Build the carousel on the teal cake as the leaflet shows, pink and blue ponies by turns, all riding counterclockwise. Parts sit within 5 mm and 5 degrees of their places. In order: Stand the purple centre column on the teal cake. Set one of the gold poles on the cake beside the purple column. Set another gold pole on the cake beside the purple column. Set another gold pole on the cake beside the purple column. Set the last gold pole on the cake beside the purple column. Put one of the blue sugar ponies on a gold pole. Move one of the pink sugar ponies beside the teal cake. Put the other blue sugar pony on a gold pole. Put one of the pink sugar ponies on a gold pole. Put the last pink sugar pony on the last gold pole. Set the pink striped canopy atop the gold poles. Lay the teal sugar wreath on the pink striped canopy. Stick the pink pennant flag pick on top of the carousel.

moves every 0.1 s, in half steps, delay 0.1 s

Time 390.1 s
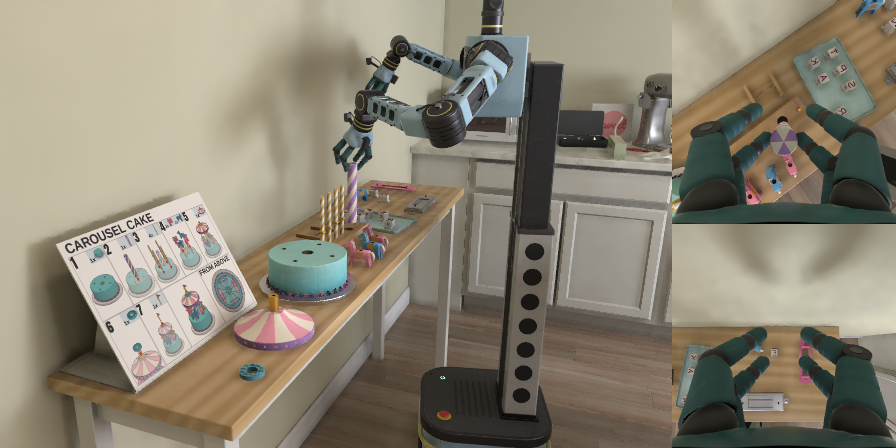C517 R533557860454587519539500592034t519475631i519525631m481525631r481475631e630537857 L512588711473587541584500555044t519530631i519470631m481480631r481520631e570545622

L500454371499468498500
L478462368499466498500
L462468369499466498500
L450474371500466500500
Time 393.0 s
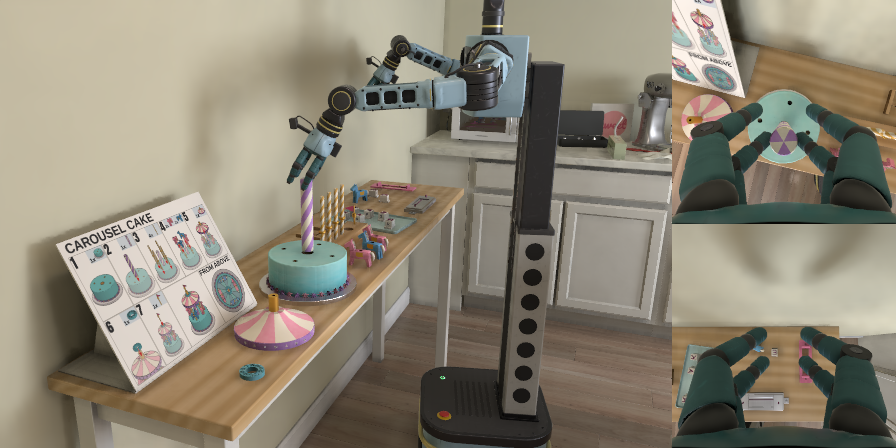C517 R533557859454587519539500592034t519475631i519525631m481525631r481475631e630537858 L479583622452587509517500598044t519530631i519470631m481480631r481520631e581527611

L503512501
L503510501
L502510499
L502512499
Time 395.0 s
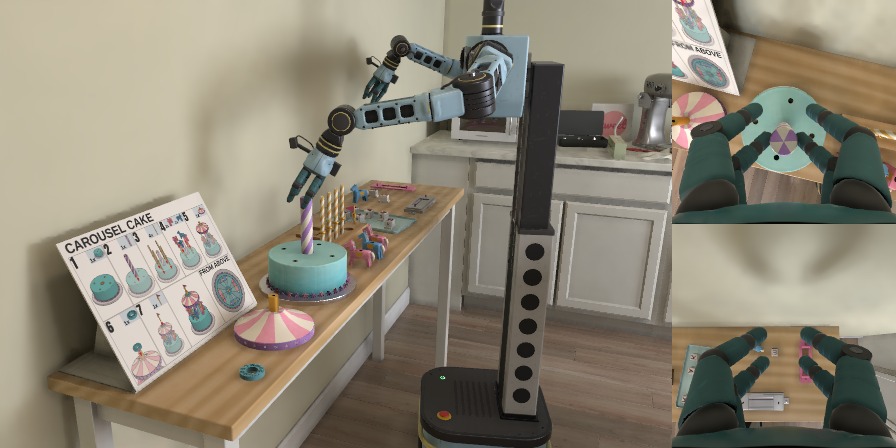C517 R533557859454587519539500592034t519475631i519525631m481525631r481475631e630537858 L479594622452587508517500599044t519530631i519470631m481480631r481520631e580532613

L503512501
hold
hold
hold
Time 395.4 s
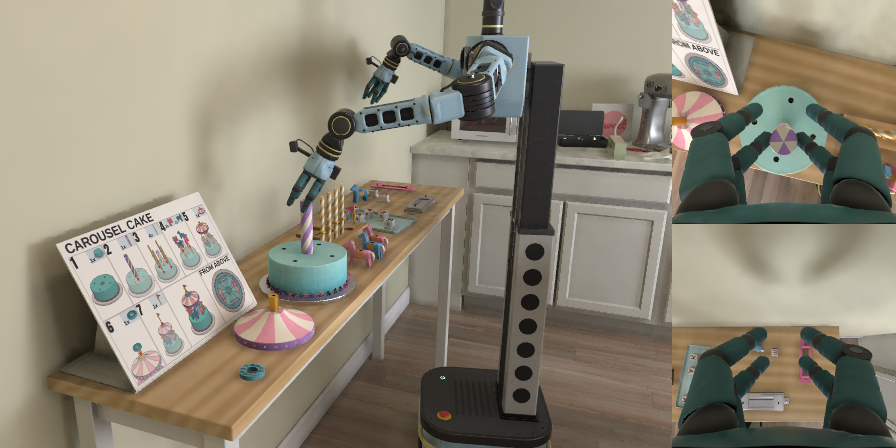C517 R534557859454587519539500592034t519475631i519525631m481525631r481475631e630537858 L479596622452587508517500599044t519530631i519470631m481480631r481520631e580532613

Lm500508497r500492497
Lm500501500r500499500
Lt500502500i500498500m500498500r500502500
Lt500505500i500495500m500496500r500504500
Lt500504500i500496500m500496500r500504500
Lt500501500i500498500
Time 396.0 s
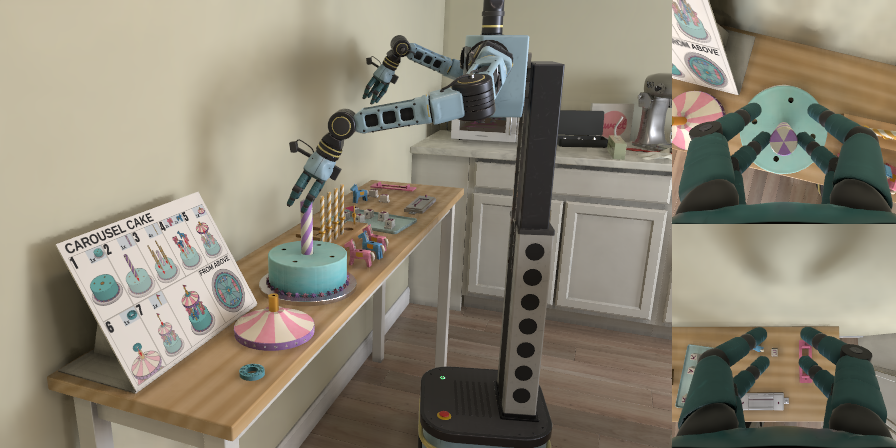C517 R533557859454587519539500592034t519475631i519525631m481525631r481475631e630537858 L479596622452587508517500599051t519534631i519467631m481476631r481524631e580532613

Lt500499500m500491500r500509500
Li500501500
hold
hold
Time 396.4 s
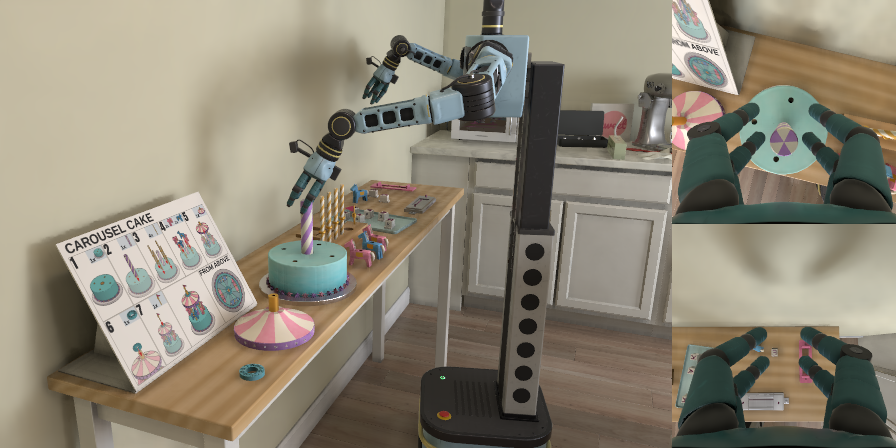C517 R533557859454587519539500592034t519475631i519525631m481525631r481475631e630537858 L479596622452587508517500598050t519533631i519467631m481468631r481531631e580532613

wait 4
L505498502
hold
hold
hold
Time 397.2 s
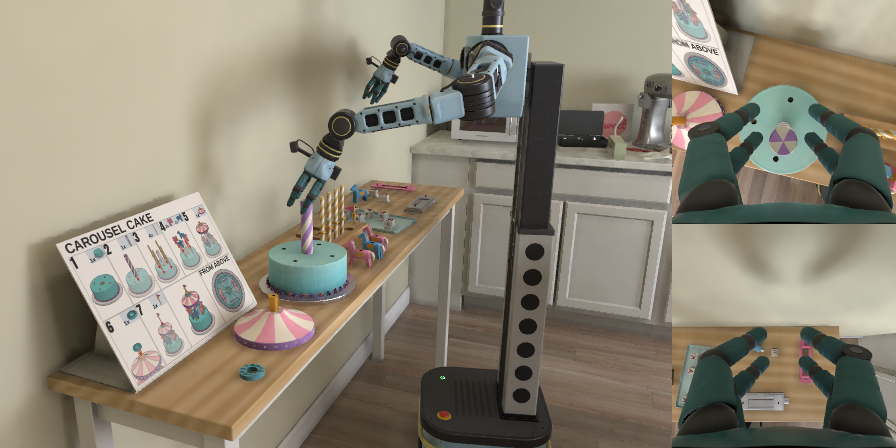C517 R533557859454587519539500592034t519475631i519525631m481525631r481475631e630537858 L479596623452587508517500598050t519533631i519467631m481467631r481532631e580532613

hold
L502472499t500497500i500505499m500505499r500495499
L503446503501502502500t500489498i500518496m500518496r500482496
L509430520501510502500t500495500i500508499m500508499r500492499
L515434544500520500500t500501501i500498501m500498501r500503501
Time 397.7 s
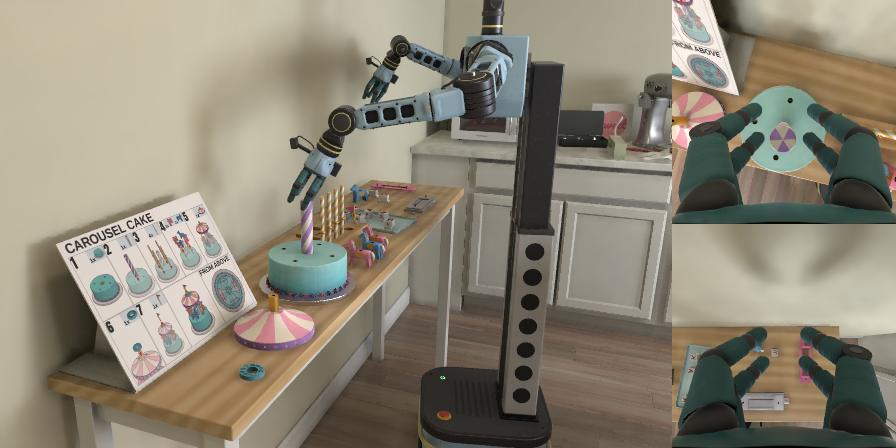C517 R533557859454587520539500592034t519475631i519525631m481525631r481475631e630537858 L479590623452587509519500598032t519526630i519478629m481478630r481522629e581529612

L523450574500530500500
L530468600500534500500i500493501m500493501r500507501
L534488617500538500500t500501500
L536502623502538499500
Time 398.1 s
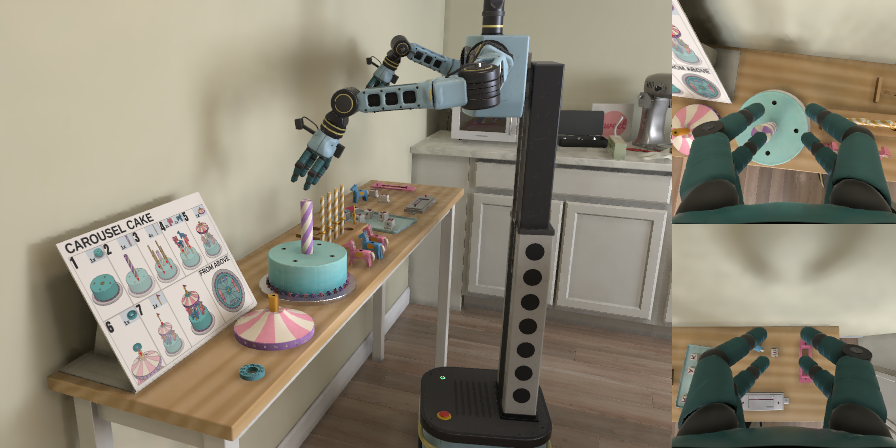C517 R534557859454587520539500592034t519475631i519525631m481525631r481475631e630537858 L483583636454587516534501594043t519530631i519471631m481471631r481529631e582526611

L536512625502540499500
L536518625502540499500
L538522624502540499500
L540524622502538499500
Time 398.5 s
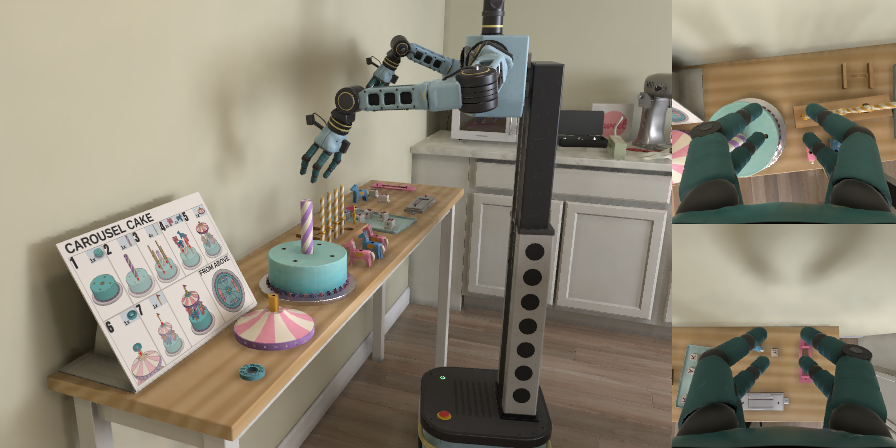C517 R533557859454587520539500592034t519475631i519525631m481525631r481475631e630537858 L488585658459587526555501584045t519530631i519470631m481470631r481530631e580531612

L540526622502538499500
L541526621500538500500
L541526621500540500500
L541526619500540500500
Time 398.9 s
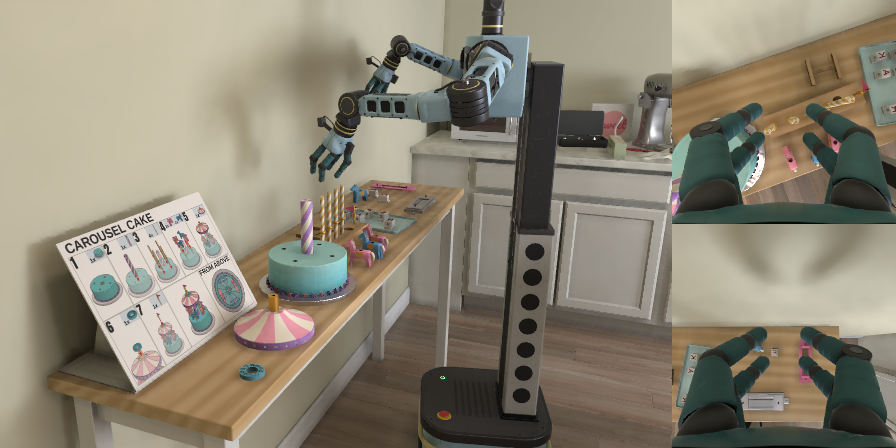C517 R533557859454587520539500592034t519475631i519525631m481525631r481475631e630537858 L496591682467587536574501567045t519530631i519470631m481470631r481530631e575539617

L539526614502536499500
L538524605503534501500
L530518583503526501500
L523514560501520502500
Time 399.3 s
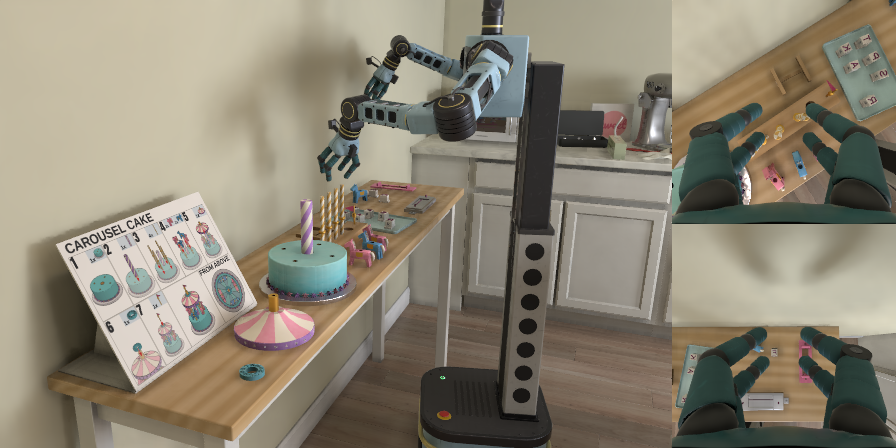C517 R533557859454587520539500592034t519475631i519525631m481525631r481475631e630537858 L501595699475587542586500552045t519530631i519470631m481470631r481530631e570547624

L514508533500512500500
L507502514
hold
hold
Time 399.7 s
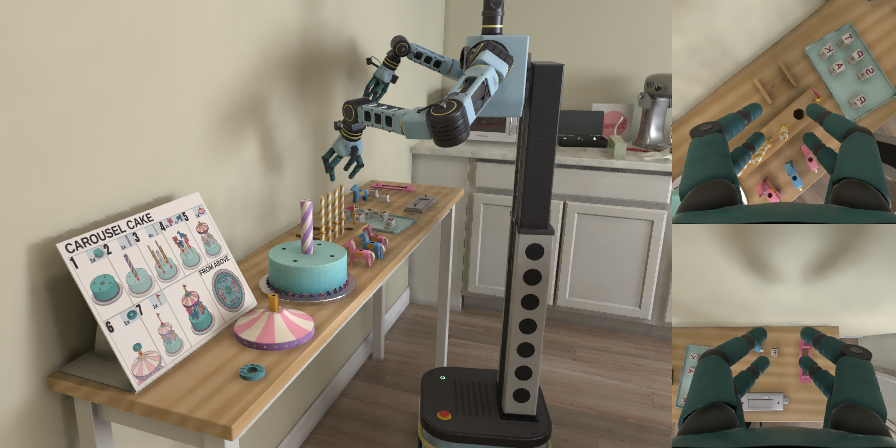C517 R533557859454587519539500592034t519475631i519525631m481525631r481475631e630537858 L503596705477587543589501546045t519530631i519470631m481470631r481530631e568549626

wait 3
L501500497
hold
hold
L503500497
hold
hold
L501520497t500495500i500505500m500505500r500495500
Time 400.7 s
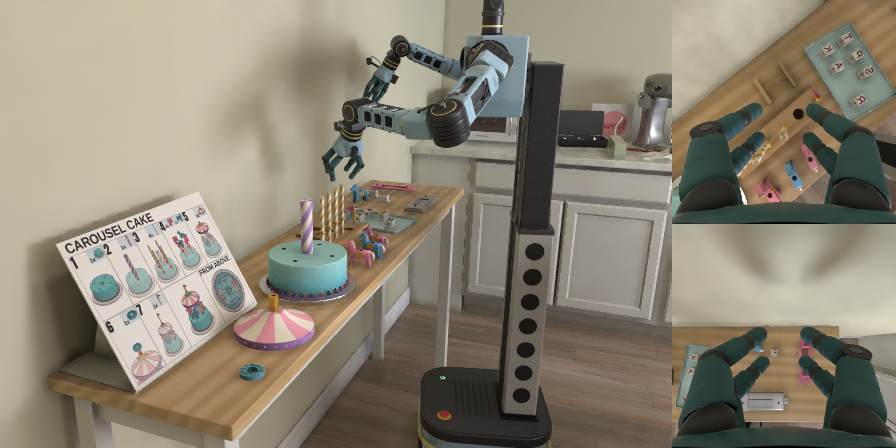C517 R533557859454587519539500592034t519475631i519525631m481525631r481475631e630537858 L503596705477587543589500546045t519530631i519470631m481470631r481530631e568549626

L501540497
L501550497t500495500i500505500m500505500r500495500
L501542497t500495500i500505500m500505500r500495500
L501526497t500495499i500507499m500507499r500493499
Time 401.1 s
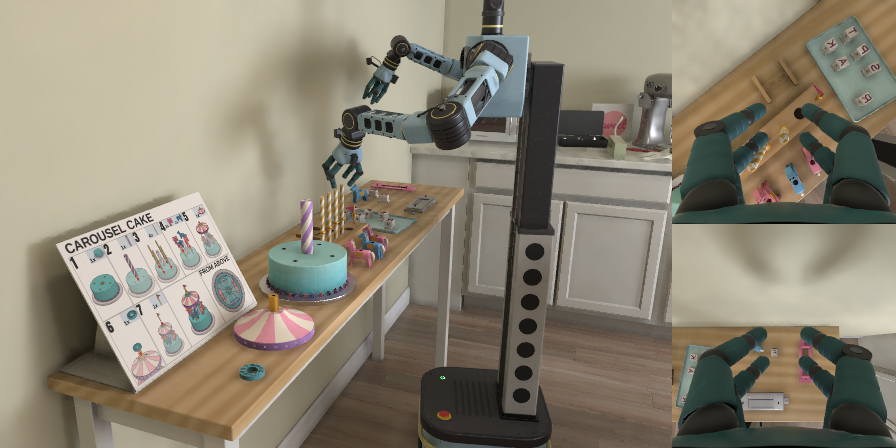C517 R533557859454587519539500592034t519475631i519525631m481525631r481475631e630537858 L503604705478587543589500546032t519524631i519476631m481476631r481524631e569551627

L503512497t500486495i500522493m500522493r500479493
Lt500495499i500507498m500507498r500493498
Lt500503501i500497501m500497501r500503501
Lm500490503r500510503
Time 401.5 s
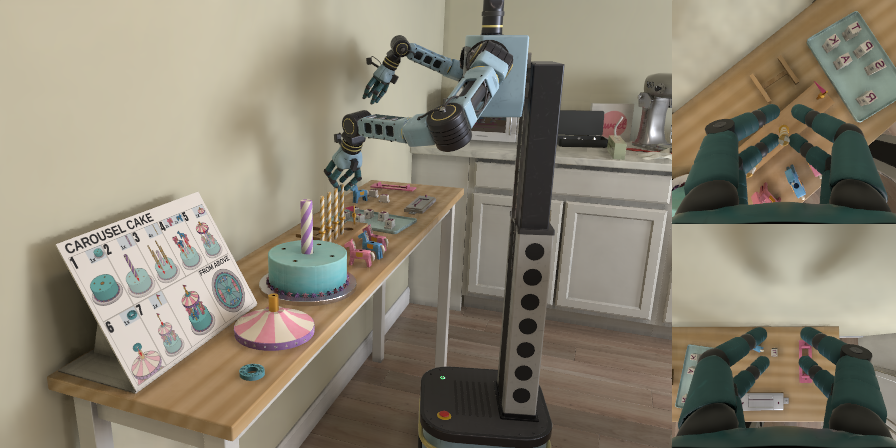C517 R534557859454587519539500592034t519475631i519525631m481525631r481475631e630537858 L503605705477587543589500546020t519519630i519483629m481483630r481517629e569552627

hold
hold
Lr500501500
hold
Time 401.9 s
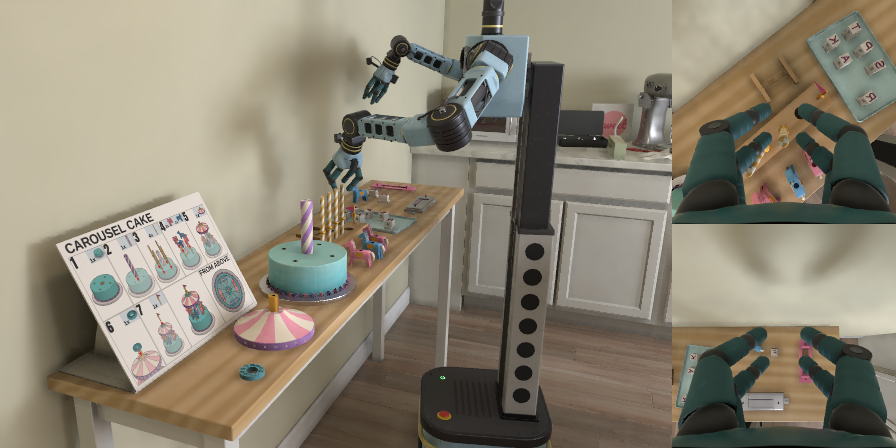C517 R533557859454587519539500592034t519475631i519525631m481525631r481475631e630537858 L503605705477587543589500546027t519522631i519479631m481478631r481522631e569552627

hold
hold
hold
L501500502502500499500
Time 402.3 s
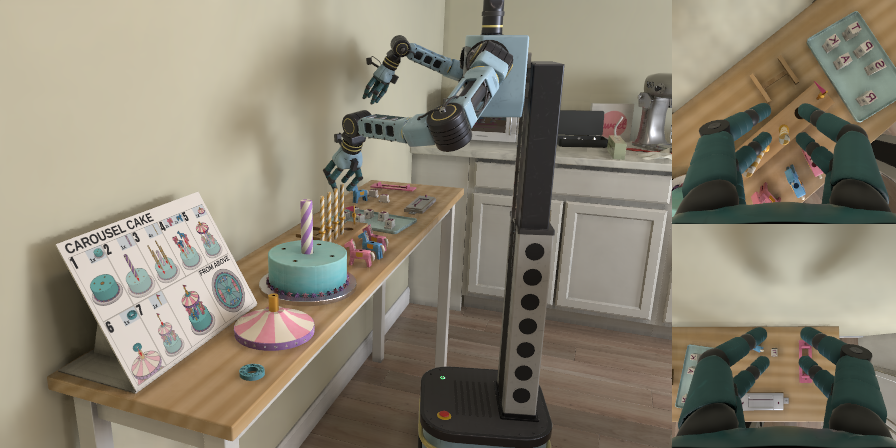C517 R533557859454587519539500592034t519475631i519525631m481525631r481475631e630537858 L503605705477587543589500546027t519522631i519479631m481478631r481522631e569552627

hold
L501498502
hold
hold
hold
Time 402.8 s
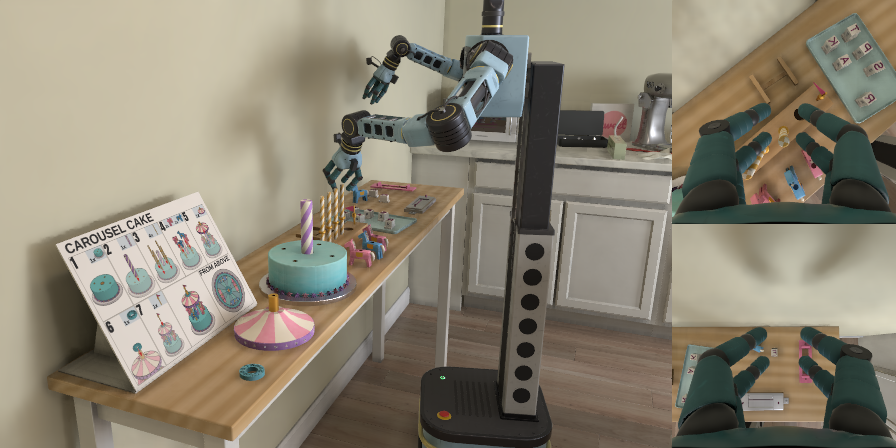C517 R533557859454587519539500592034t519475631i519525631m481525631r481475631e630537858 L503605705478587544589500546027t519522631i519479631m481478631r481522631e569552627

L502500499m500508500r500492500
Lm500515497r500486497
Lm500515496r500486497
Lm500515495r500486496
Lm500515494r500486495
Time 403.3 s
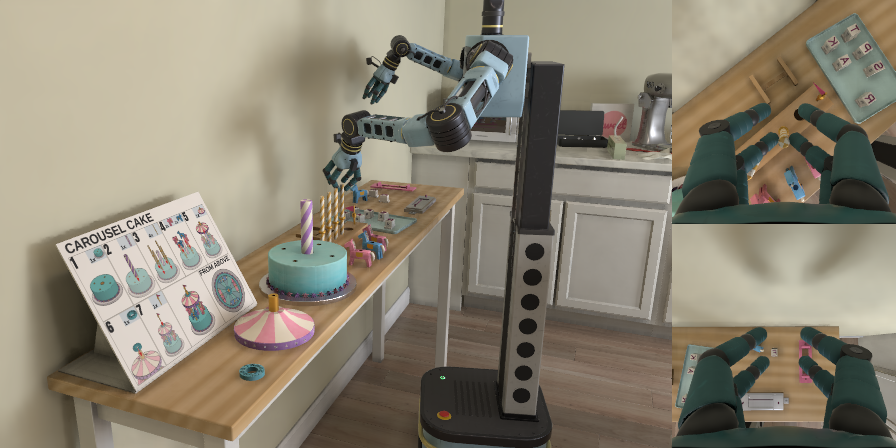C517 R533557859454587519539500592034t519475631i519525631m481525631r481475631e630537858 L503605705478587544589500546027t519522631i519479631m481488630r481512629e569552627

Lm500516493r500486494
Lm500515493r500486494
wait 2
L501468497
L499438498500498500500
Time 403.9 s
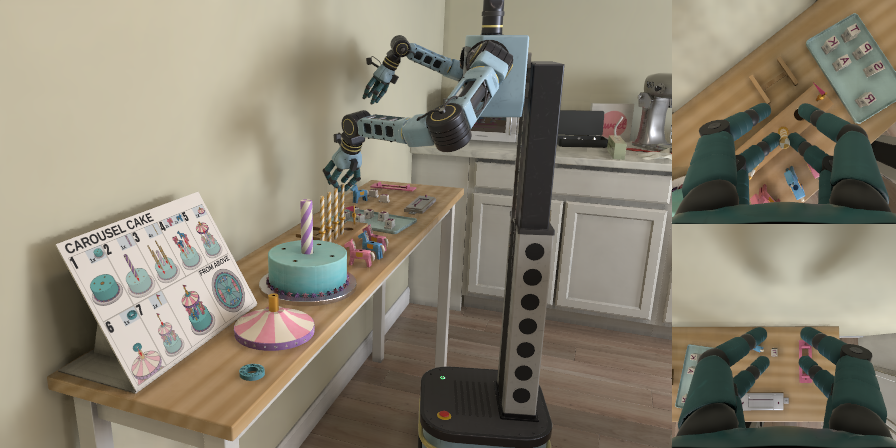C517 R533557859454587519539500592034t519475631i519525631m481525631r481475631e630537858 L503605705478587544589500546027t519522631i519479631m481489630r481512630e569552627

L486418496500488500500
L468420494500478500500
L441432482500466500500
L419444466500458500500
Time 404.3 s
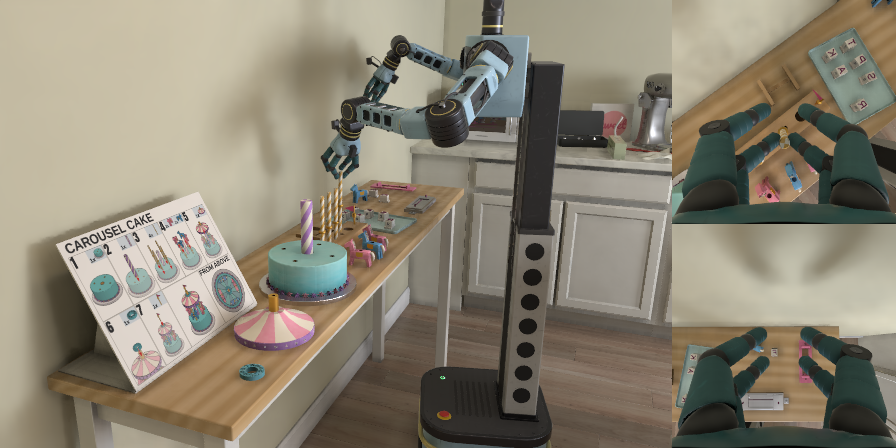C517 R534557859454587519539500592034t519475631i519525631m481525631r481475631e630537858 L499592705474587542585500553027t519522631i519479631m481489630r481512630e566548627

L411456444500454500500
L415462425500452500500
L428468408500452500500
L440470398501452502500
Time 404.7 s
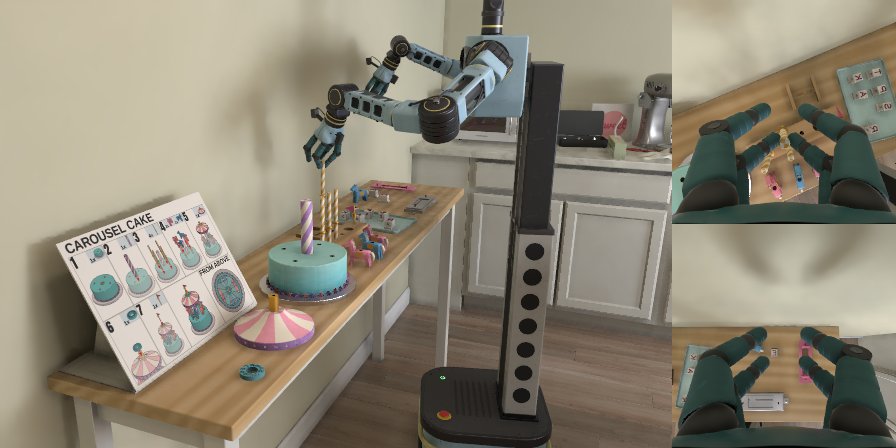C517 R533557859454587519539500592034t519475631i519525631m481525631r481475631e630537858 L484584695465587534568499574028t519522631i519479631m481489630r481512630e563546628

L452474392499452503500
L459474387499452503500
L466478383498452501500
L470482381500452500500
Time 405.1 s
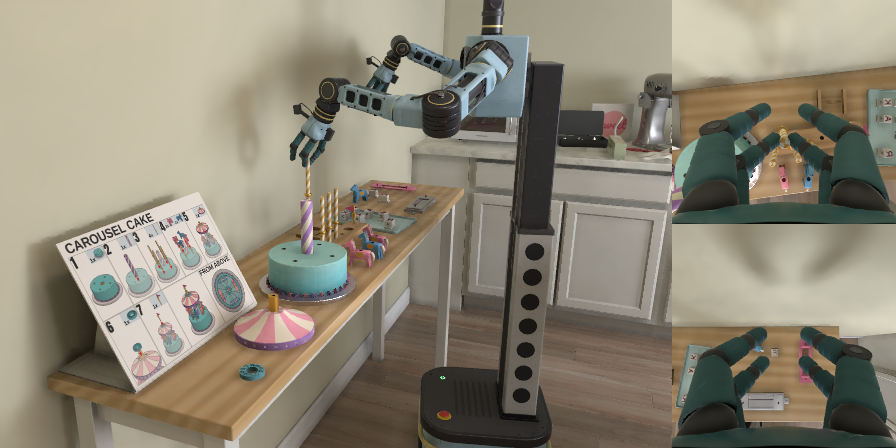C517 R534557859454587519539500592034t519475631i519525631m481525631r481475631e630537858 L474579673455587521541499591028t519522631i519479631m481489630r481512630e565542624

L476488379498452501500
L478492381498452501500
L478496381498452501500
L478502379500452500500
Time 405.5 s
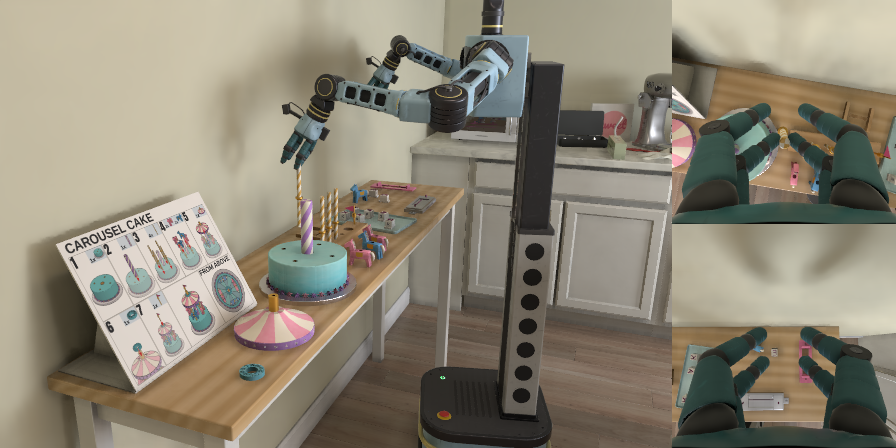C517 R533557859454587519539500592034t519475631i519525631m481525631r481475631e630537858 L470578655452587509517499599028t519522631i519479631m481489630r481512630e568539621

L475508384500452500500
L473514389498454501500
L473516410498462501500
L479518431498470501500
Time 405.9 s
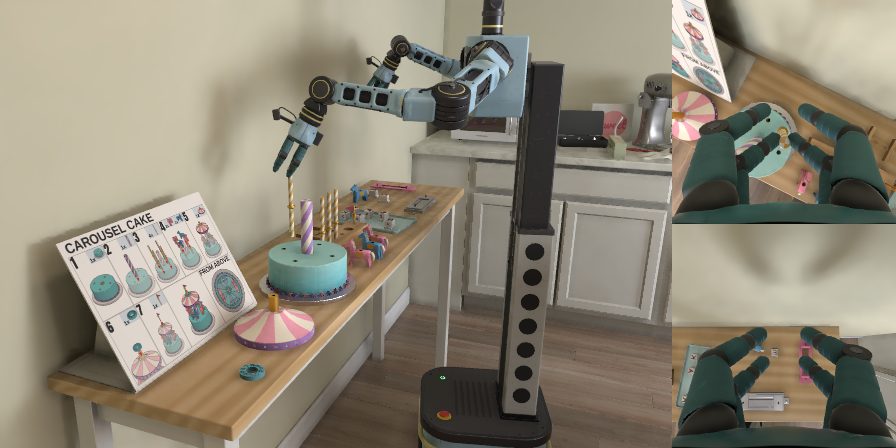C517 R533557859454587519539500592034t519475631i519525631m481525631r481475631e630537858 L465580632452587494486499599028t519522631i519479631m481489630r481512630e567538621

L487512462498482501500
L496504482
L501500497
hold
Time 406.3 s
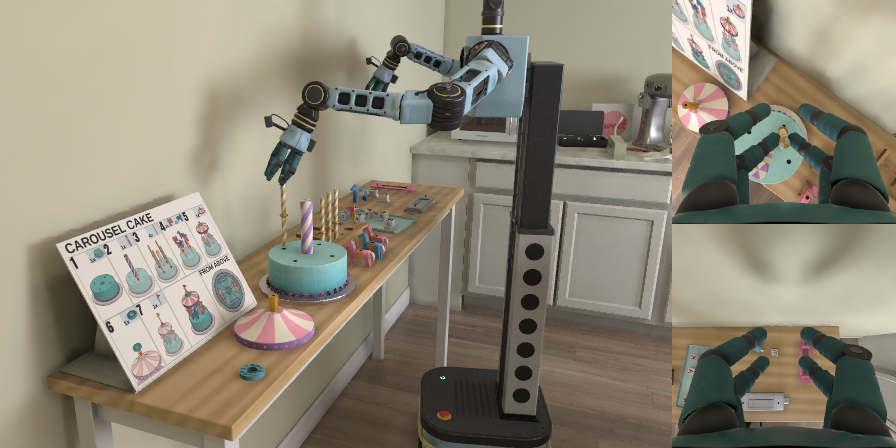C517 R533557859454587519539500592034t519475631i519525631m481525631r481475631e630537858 L463582627452587490478500598028t519522631i519479631m481489630r481512630e566539622

hold
hold
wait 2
L503498501
hold
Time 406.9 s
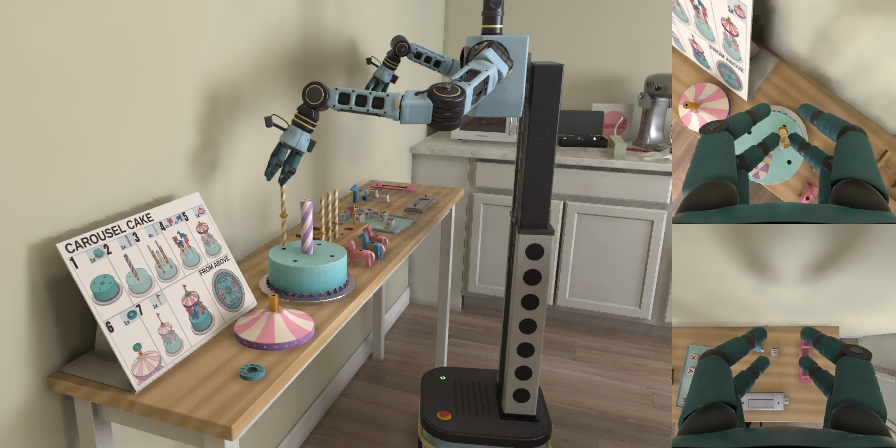C517 R533557859454587519539500592034t519475631i519525631m481525631r481475631e630537858 L463582628452587490479500598028t519522631i519479631m481489630r481512630e566539622

L503498501
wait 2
L500502500
L499504503502500499500
L499508503
L501510502
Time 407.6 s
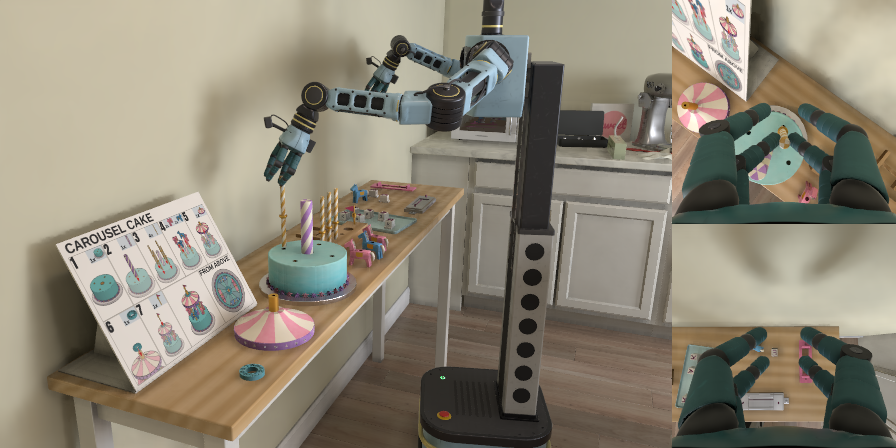C517 R533557859454587519539500592034t519475631i519525631m481525631r481475631e630537858 L463583628453587490479499598028t519522631i519479631m481489630r481512630e565539623

L502512499
L502514499501500502500
L504514499
L504512499
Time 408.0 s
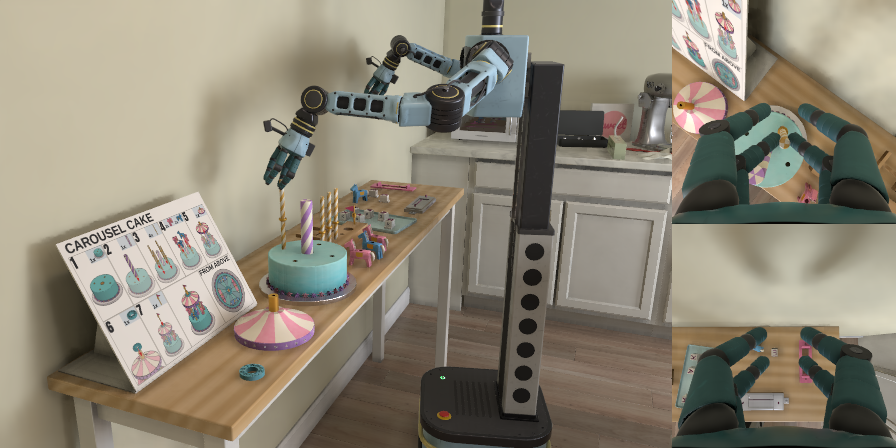C517 R533557859454587519539500592034t519475631i519525631m481525631r481475631e630537858 L463585628452587491479499598028t519522631i519479631m481489630r481512630e565540623

L502512499
L503512501
L503514501
L504512501
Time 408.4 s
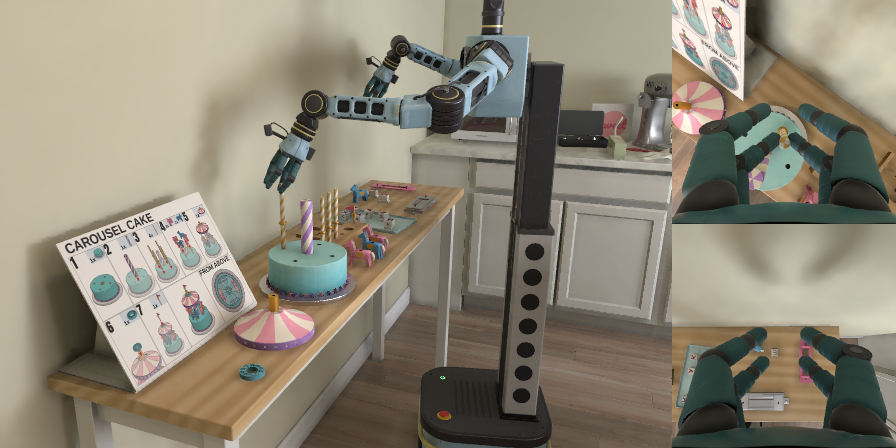C517 R533557859454587519539500592034t519475631i519525631m481525631r481475631e630537858 L463587628452587491479499598028t519522631i519479631m481489630r481512630e565541623

L504512499
L502512499
L502512499
L503512501
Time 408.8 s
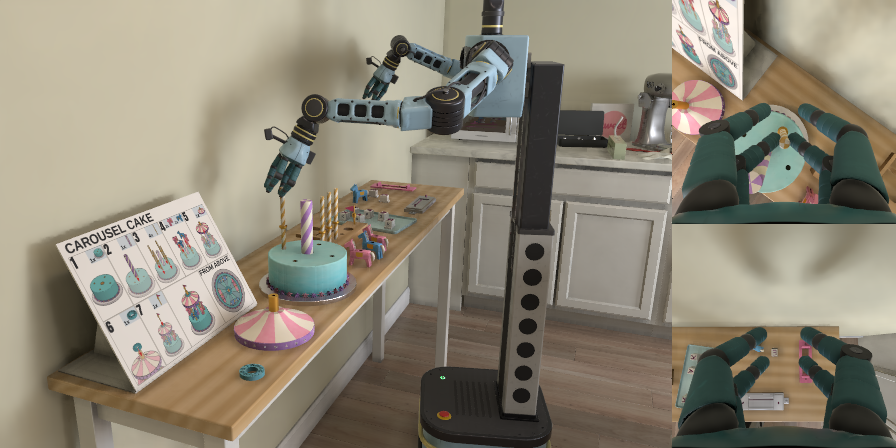C517 R533557859454587519539500592034t519475631i519525631m481525631r481475631e630537858 L463590628452587491479499598028t519522631i519479631m481489630r481512630e565541624

L503512501
L503512501
L502514499
L502514499
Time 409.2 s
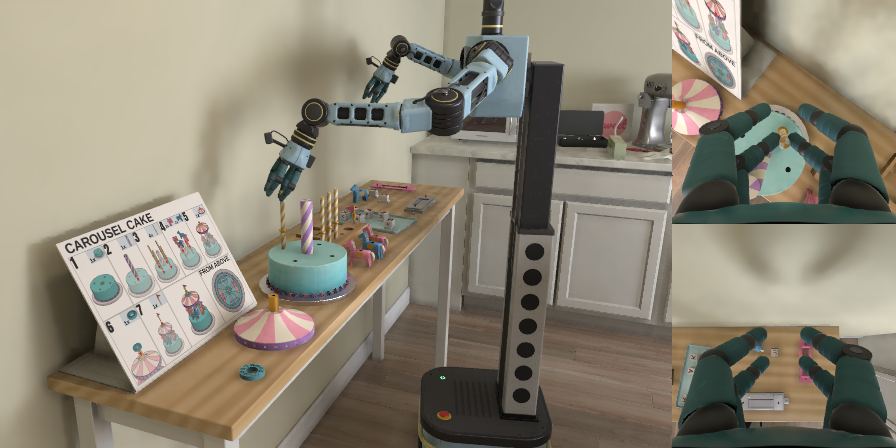C517 R533557859454587519539500592034t519475631i519525631m481525631r481475631e630537858 L463593628452587491479499598028t519522631i519479631m481489630r481512630e565542624

L502514499
L504512499
L504512499
L504512499
